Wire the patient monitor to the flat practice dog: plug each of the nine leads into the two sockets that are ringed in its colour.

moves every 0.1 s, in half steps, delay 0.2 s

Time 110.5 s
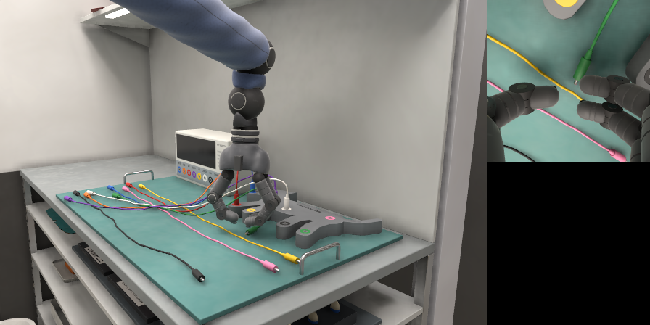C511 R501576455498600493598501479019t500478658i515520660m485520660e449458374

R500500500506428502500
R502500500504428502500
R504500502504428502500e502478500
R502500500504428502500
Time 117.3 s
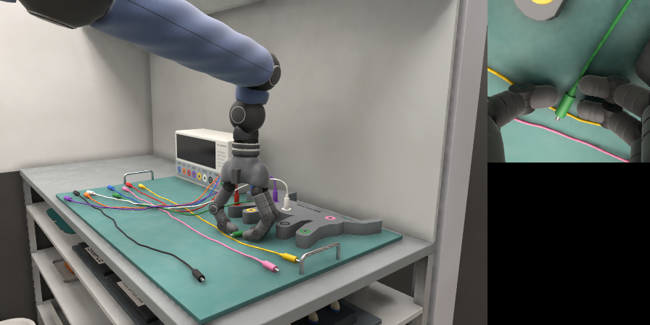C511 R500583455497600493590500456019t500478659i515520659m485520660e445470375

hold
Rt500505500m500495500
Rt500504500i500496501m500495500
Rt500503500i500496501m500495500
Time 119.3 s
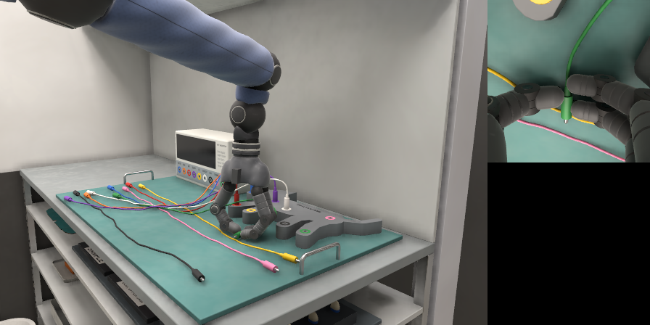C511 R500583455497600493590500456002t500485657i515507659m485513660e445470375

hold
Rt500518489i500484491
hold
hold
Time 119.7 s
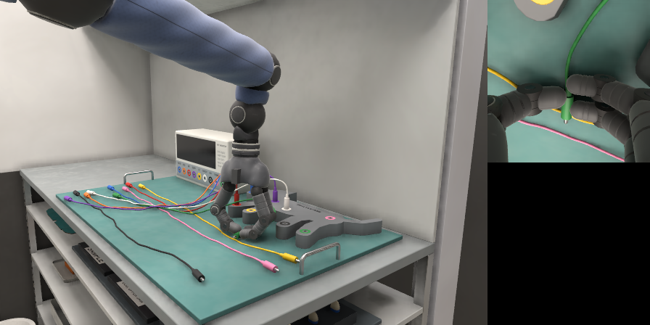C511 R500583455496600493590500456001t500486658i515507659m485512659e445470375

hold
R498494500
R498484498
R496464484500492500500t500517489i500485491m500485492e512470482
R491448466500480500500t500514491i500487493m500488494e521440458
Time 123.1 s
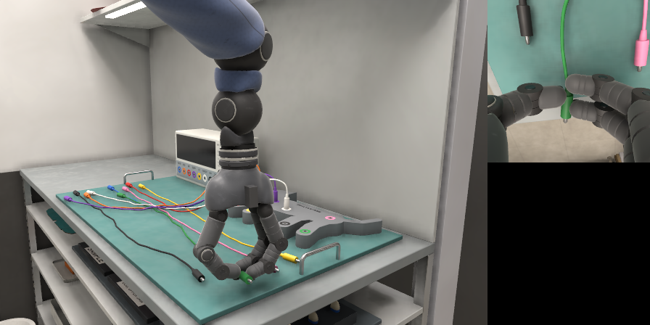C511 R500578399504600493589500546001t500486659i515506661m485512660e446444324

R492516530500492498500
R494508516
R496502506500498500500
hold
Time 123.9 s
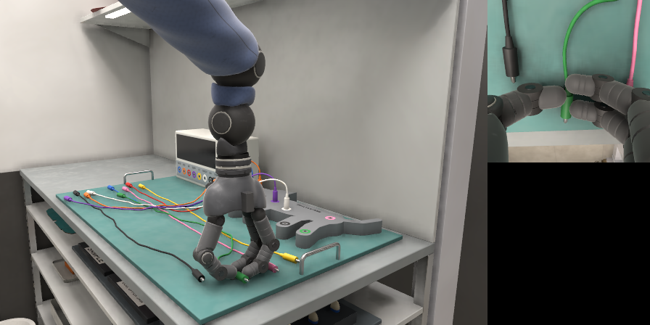C511 R499582407504600493585500552001t500486659i515506661m485512660e447447329

R498500502t500505496i500500497m500497497
R498500502t500496499i500511499m500505499
Rt500492500i500514500m500508500
R500496498t500491500i500514500m500508500
R504492494i500508500
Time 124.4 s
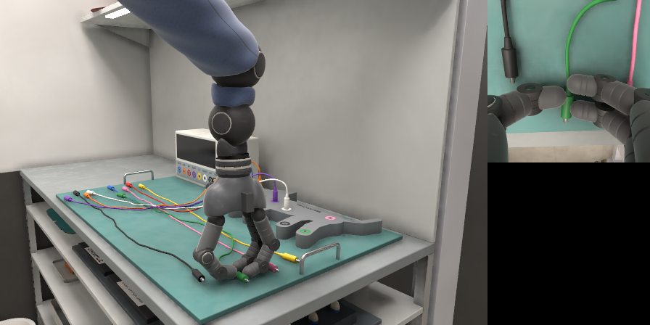C511 R499583407504600493585500552006t500484658i515511659m485514660e447448329

R508486488t500498500i500503500m500502500
R512482484
R520476490500496500500t500501500i500499500e502484500
R528472504500492500500t500501500e508480518
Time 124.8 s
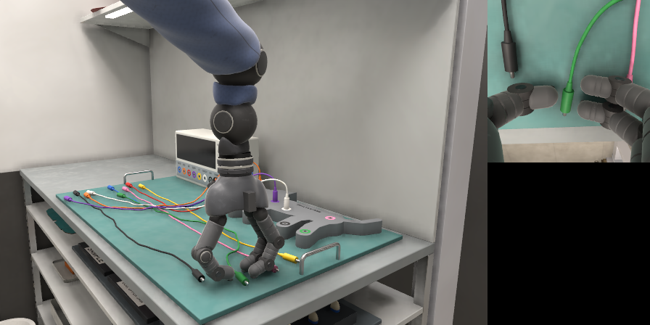C511 R500581405505600493585500552022t500477658i515521660m485521660e447446328

R543468533500484500500e515480548
R555468561500476500500e517484574
R561470583500468500500e520486600
R559480587500464500500
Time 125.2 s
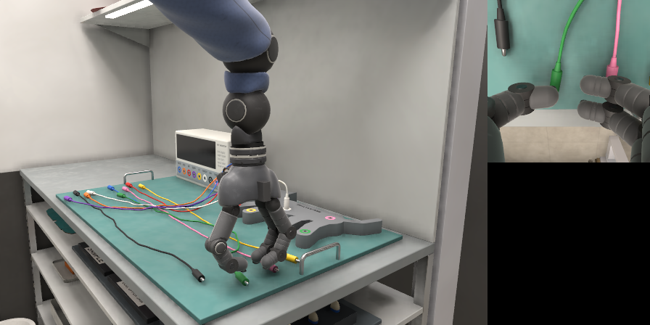C511 R508576408505600494581500559020t500478658i515521660m485521660e450441336

R547494571500466498500
R533506549500472498500
R514514524500482498500
R504516510500488498500
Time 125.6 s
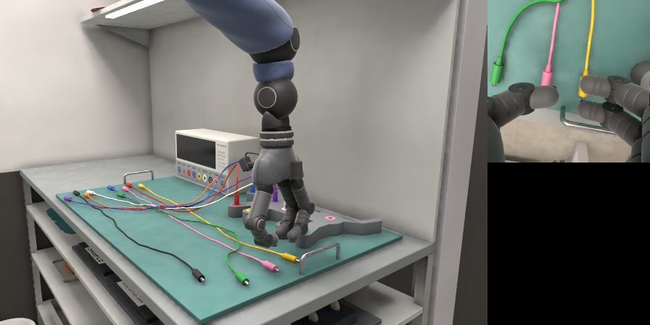C511 R520573424505600495564500577020t500478658i515521660m485521660e452440354

R498510502
hold
hold
hold
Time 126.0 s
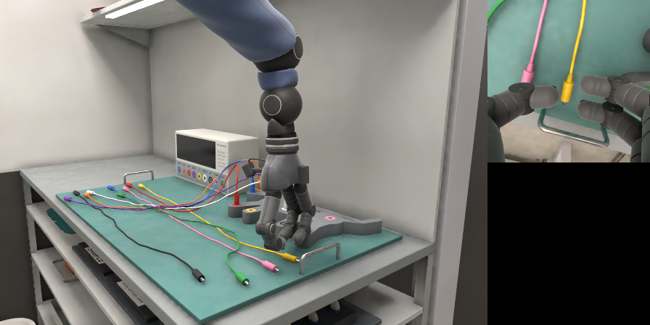C511 R521576426506600496558500582020t500478658i515521660m485521660e452442356

hold
R498512500494500508500
R496524500490502516500
R496526504492502512500
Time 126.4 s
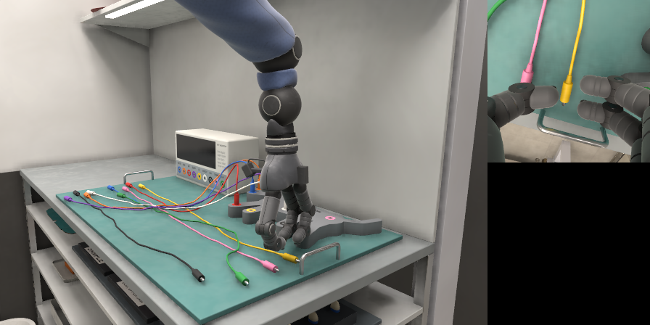C511 R521576426506600495558500582020t500478658i515521660m485521660e452443358

R498520502
R496516500
R496512498
hold
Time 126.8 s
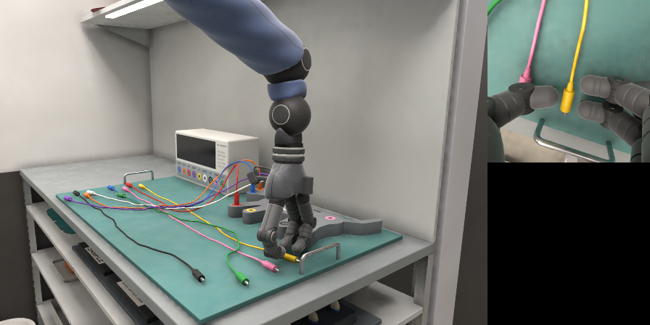C511 R521582426499600491558508581020t500478658i515520660m485521660e451447366

R498504502
hold
Ri500501501
hold
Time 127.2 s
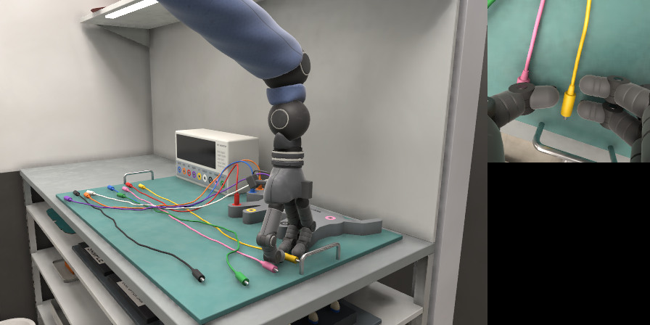C511 R521583426499600491558508581019t500478658i515520659m485520660e451448366

hold
hold
R496500502t500499501
Ri500502502
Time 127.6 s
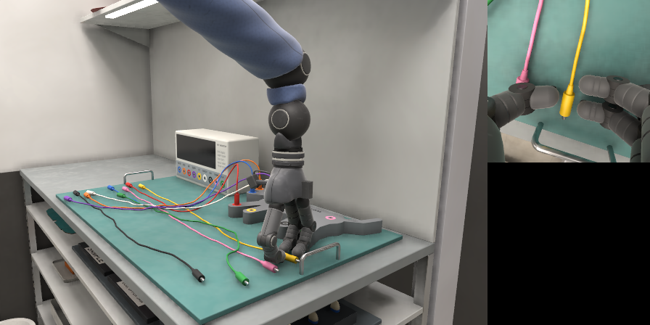C511 R521583426499600491558508581019t500478658i515520659m485520660e451448366

hold
hold
Ri500503502
hold
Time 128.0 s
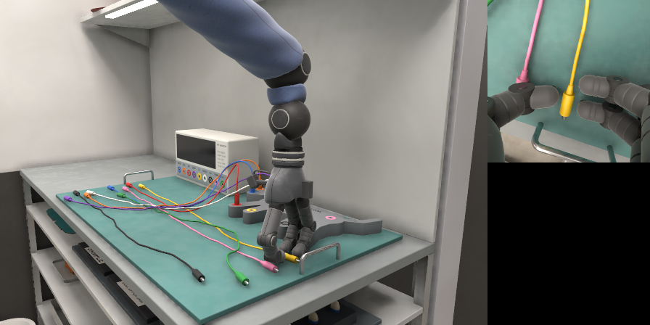C511 R521583426499600491558508581020t500478659i515520660m485520660e451448366

R496500502498500502500
R496500502498500506500
R498500502498500508500i500503502
hold
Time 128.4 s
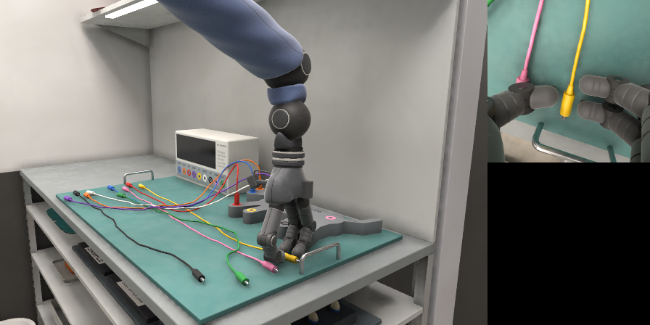C511 R521583426498600491558509581020t500478659i515520660m485520660e451448368

hold
R496500502
Rt500501500
Rt500506499i500496500m500495500
Ri500495500
Rt500505500i500495500m500495500
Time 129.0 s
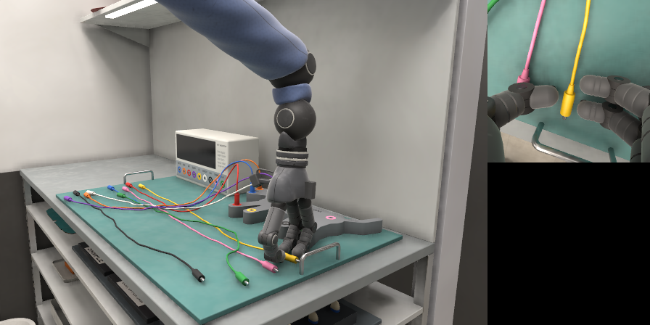C511 R521583426495599491558510581020t500478659i515520660m485520660e451449370

Rt500503500i500495500m500495500
Rt500503500i500495500m500495500
Rt500503500i500495500m500495500
Rt500498500i500495500m500499500
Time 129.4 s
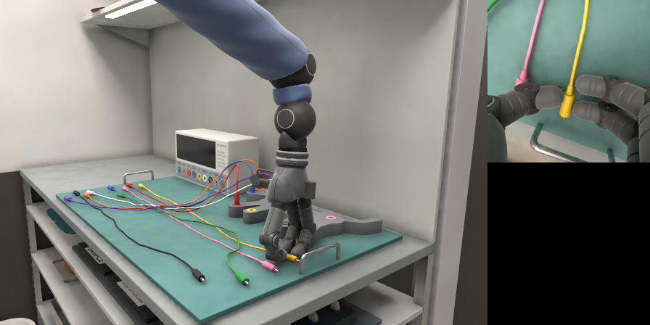C511 R521583426495599490558511581008t500484659i515515660m485514660e451449370

Ri500495500m500501500
Ri500495500
Ri500495500
Ri500495500
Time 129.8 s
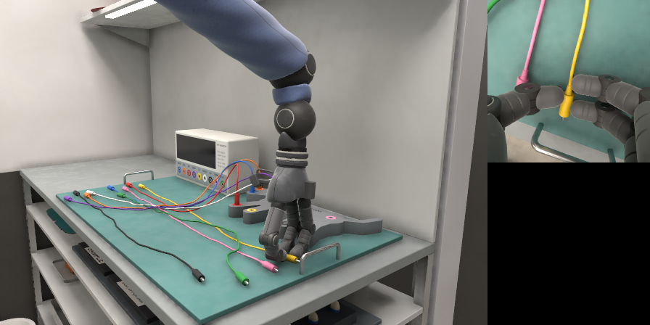C511 R521583426495599490558511581007t500482659i515510660m485513660e451449370

Ri500495500
Rt500508496i500495496m500494497
Rt500516491i500490493m500488494
Rt500518490i500488492m500486493
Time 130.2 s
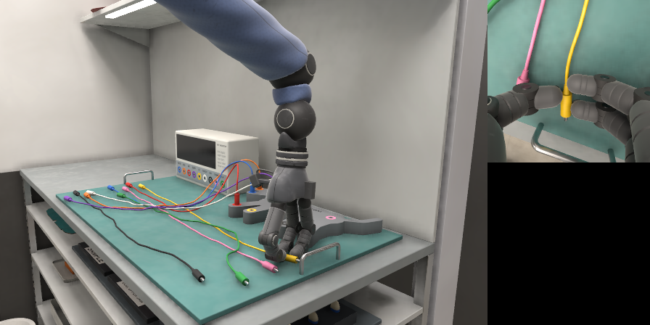C511 R521583426495599490558511581006t500482659i515507661m485514660e451449370

Rt500513493i500490494m500489495
Rt500513493
Rt500514492i500489493m500489494
hold
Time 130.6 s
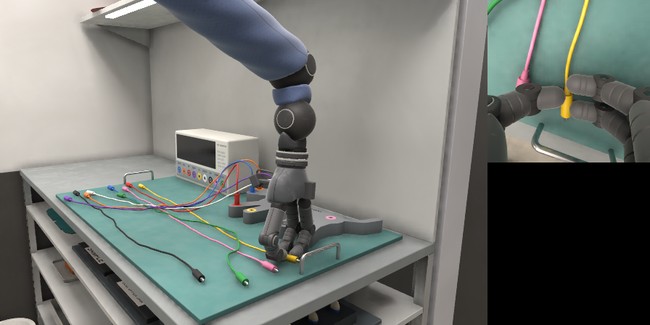C511 R521583426495599490558511581002t500485658i515507660m485512660e451449370

hold
hold
hold
hold
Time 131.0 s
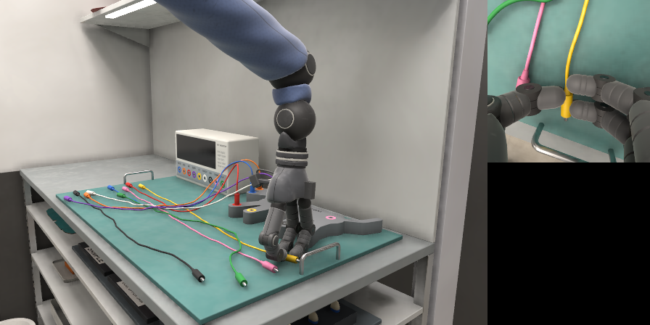C511 R521583426495599490558511581002t500485658i515507660m485512660e451449370

hold
hold
hold
hold
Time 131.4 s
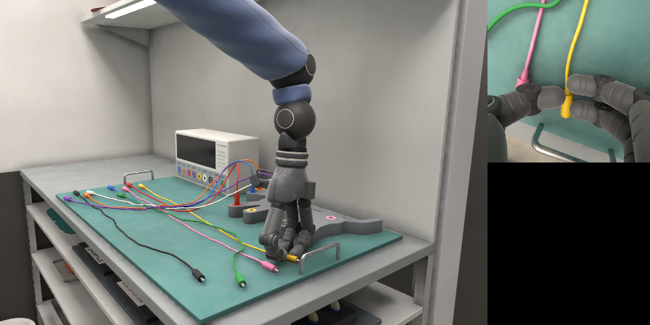C511 R521583426495599490558511581002t500485658i515507660m485512660e451449370

hold
R498492502
R498482502502502500500
R496464508508506500500e504482480
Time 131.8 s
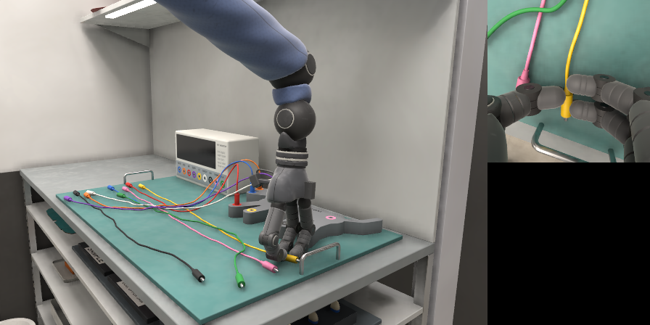C511 R521583426495599490558511581002t500485658i515507660m485512660e451449370

R492450514516512502500e503478454
R486438522530522504500t500515492i500488493m500488494e505484416
R484432530542532505500t500516490i500487492m500487493e494496378
R483430536550538505500t500517489i500485491m500485492e486508360
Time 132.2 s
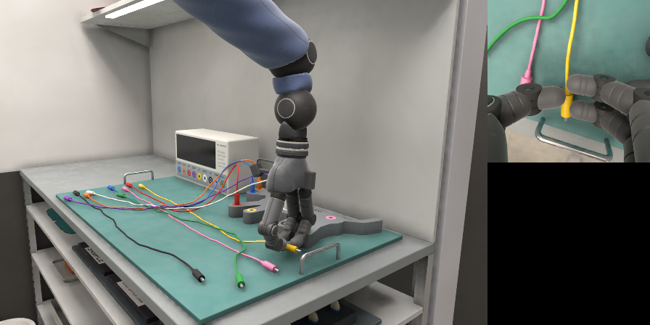C511 R520575428494600499563505578002t500485658i515507660m485512660e452443358

R481432542556540505500t500519487i500484490m500484491e476536354
R477442550560542505500e462566355
R475454558562544507500i500484490
R471472566562542507500
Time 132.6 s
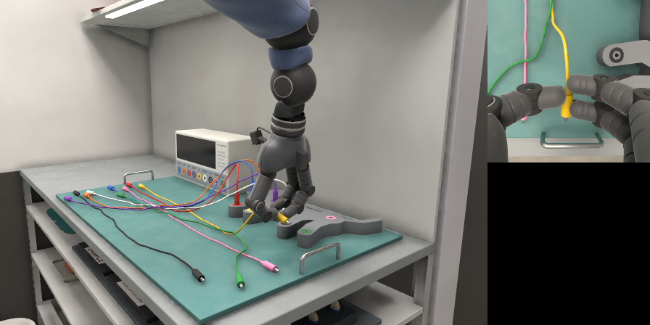C511 R517561437496594535581483556001t500485659i515507660m485512660e447448328

R471486572560542505500
R471496574558542505500
R471500572554538505500e421640453
R471502568552536503500e420638473
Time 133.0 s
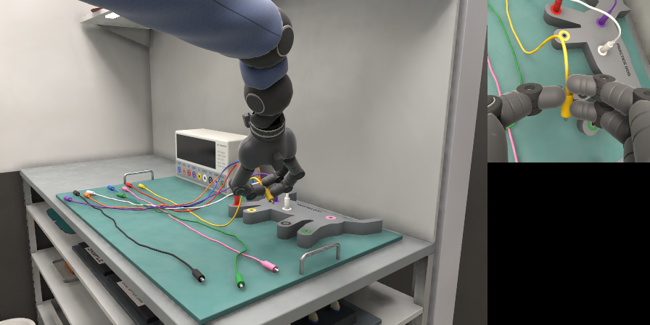C511 R512556452509572569594471518001t500485659i515507660m485512660e433474309

R469506569552538503500e414642487
R471508566552538503500
R477512558550536503500
R485516550548536503500
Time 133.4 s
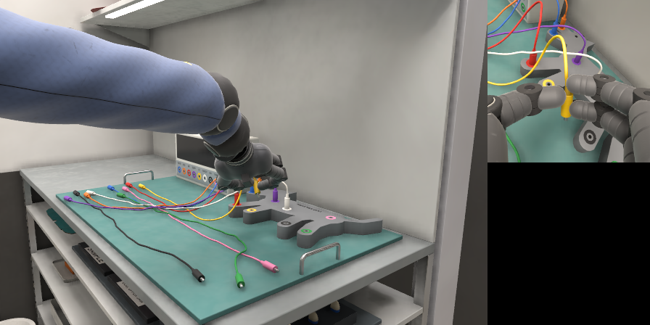C511 R507556466527544585595474483001t500485659i515507660m485512660e417501306

R489522544548536503500
R495530536548536503500e405620566
R498530524542532501500
R500522514530524500500
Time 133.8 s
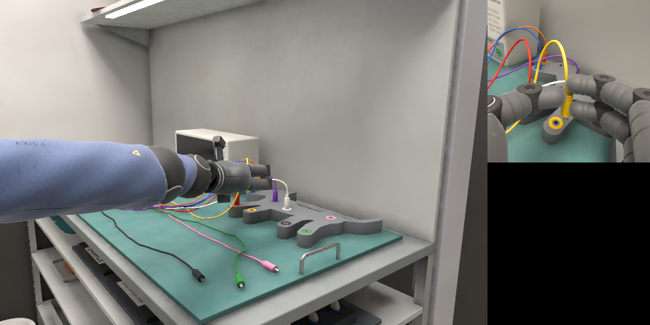C511 R505558476547517586588488454001t500485659i515507660m485512660e398527315

R500516508518514500500
hold
Rt500519488
R496500502500502500500t500515490i500487492m500487493
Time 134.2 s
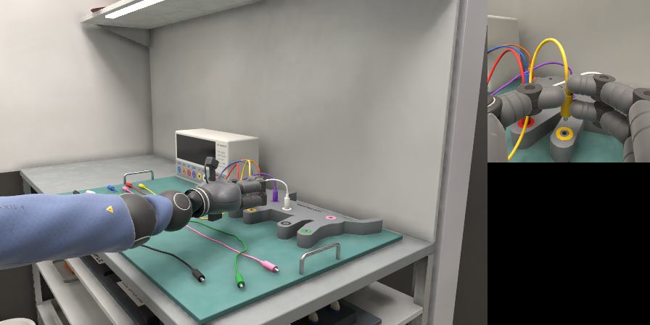C511 R506562478559501581581499441001t500485659i515507660m485512660e390536323

R496500502t500514491i500488493
hold
Rm500488494
R498502504
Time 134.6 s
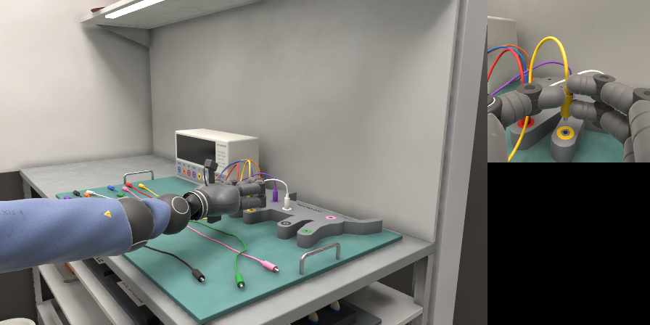C511 R506562478560501580580499440001t500485659i515507660m485512660e389537323

R502510506498500500500
R502516506
R502518504
R500520504498500502500
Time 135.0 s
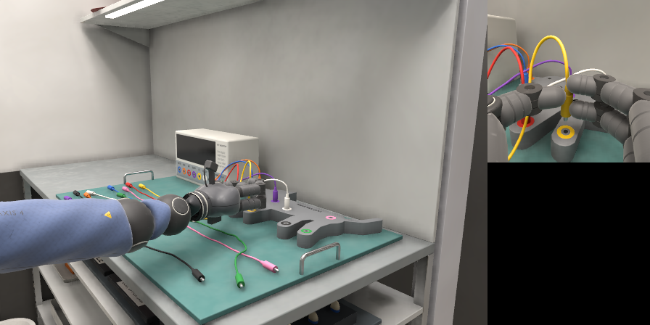C511 R506564478560502580580499440001t500485659i515507660m485512660e389537325

R498516504
R498514502
R498514500
R496516500t500515491i500487493m500487493
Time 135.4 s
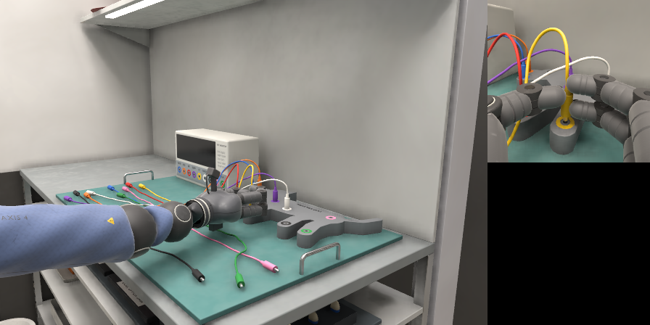C511 R506568479560503580580499440001t500485659i515507660m485512660e389538326

R496522500t500517489i500486491m500485492e502500504
R496524498t500519488i500484490m500484491
R498518500t500520487i500483490m500483490
R498514500
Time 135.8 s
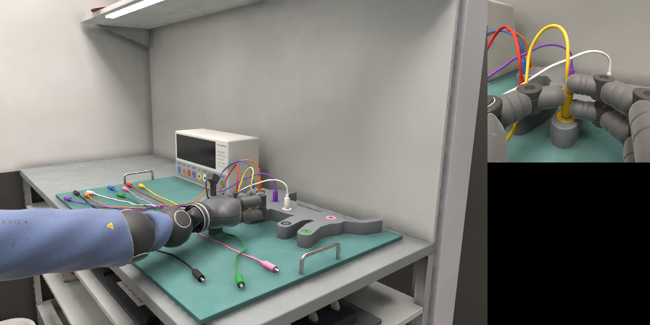C511 R506571479560502580580499440001t500485659i515507660m485512661e389538327

R498506500
R498502500
R498500502
hold
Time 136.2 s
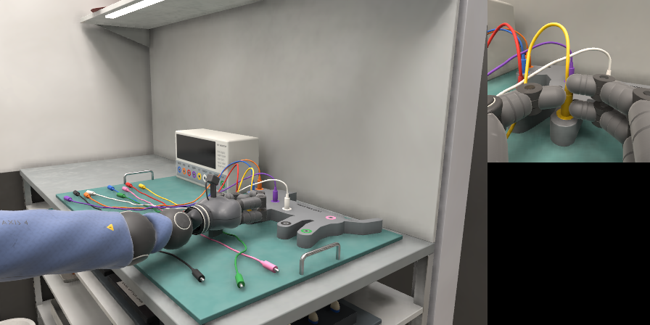C511 R506571478559502580580499441001t500485659i515507661m485511661e389538326

hold
R498496502
hold
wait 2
R498498502i500484490
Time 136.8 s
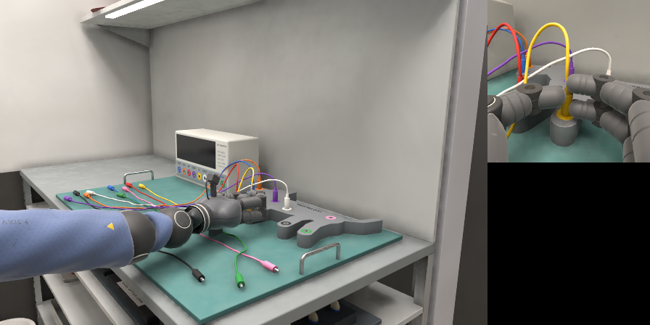C511 R506571478560503580580499440001t500485659i515507661m485511661e389538326

R498500502t500512492i500493494m500491494
Rt500500497i500506498m500502498
Rt500493499i500513499m500509499
Rt500492500i500514500m500509500
R498500502t500492501m500508500
Rt500497501i500504501m500503501
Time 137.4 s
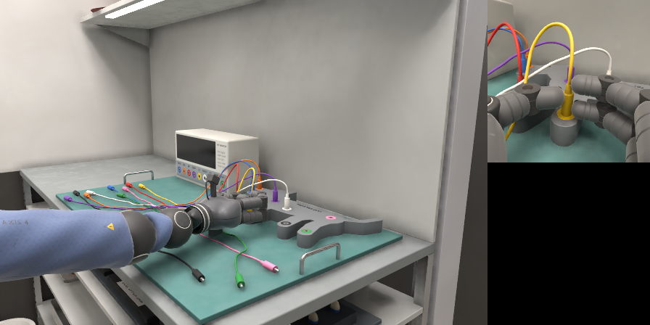C511 R506571478560503580580499440014t500480658i515517659m485518660e389538326

Rm500501500
Rt500501500
hold
R498496502
R496496498
R492494490
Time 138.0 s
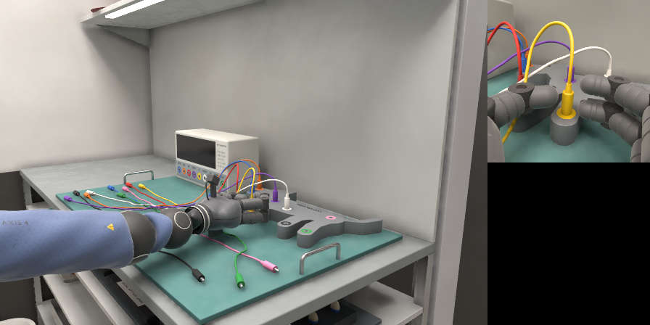C511 R506571479560503580580499440020t500478659i515521660m485521660e389538326

R484488480494496498500
R478478470486490498500
R477466460474484500500
R479466452462478501500
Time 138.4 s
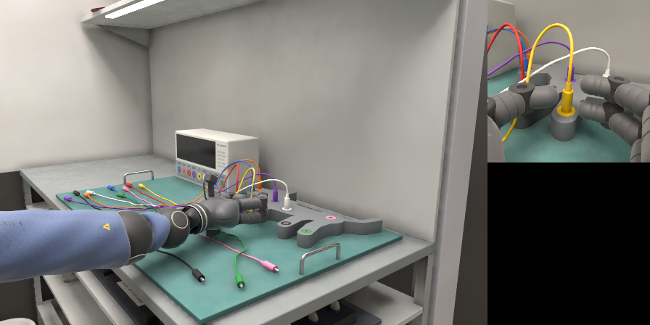C511 R504569475558505581581497442020t500478659i515521660m485521660e389535319

R489468446454472499500
R497478442448470499500
R507488436446468501500
R515498432446468501500
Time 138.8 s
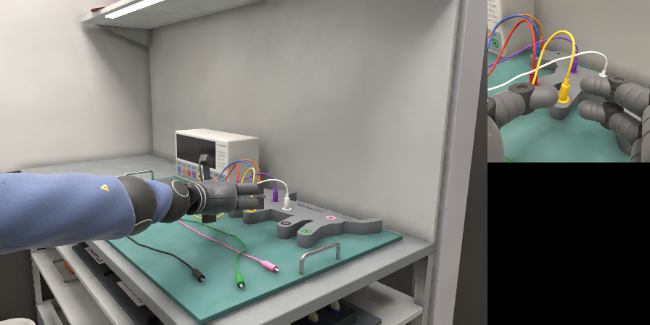C511 R501564465545528585589482458020t500478659i515521660m485521660e401517302

R521502426444468501500
R519506426442466501500
R521506422440466501500e592368520
R521506422438466501500e591370539
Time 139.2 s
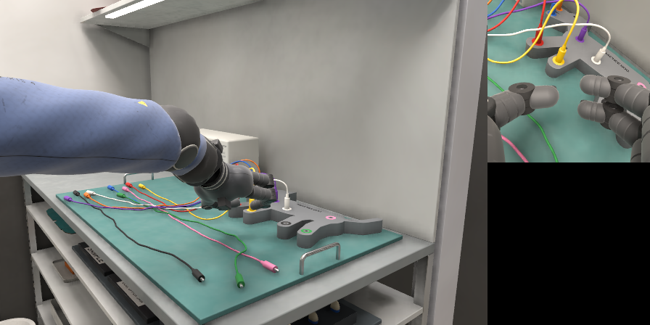C511 R503565450528559576595471487020t500478659i515521660m485521660e418492297

R523506420436464501500e589374559
R523508422436464501500e583384577
R521510428436466501500e578394595
R517516436434466501500
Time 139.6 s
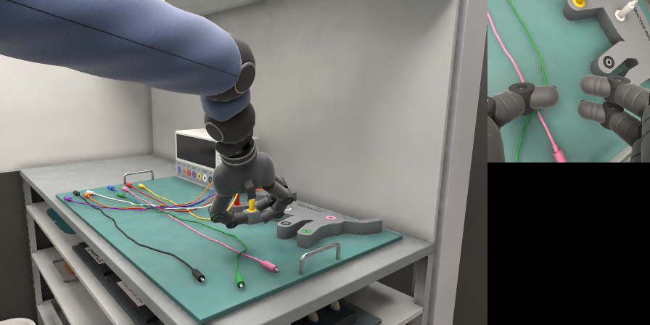C511 R508568432513585550593472523020t500478659i515521660m485521660e434468306

R513522454438468501500
R508526474444470501500
R502524488456476501500
R500516498468484499500
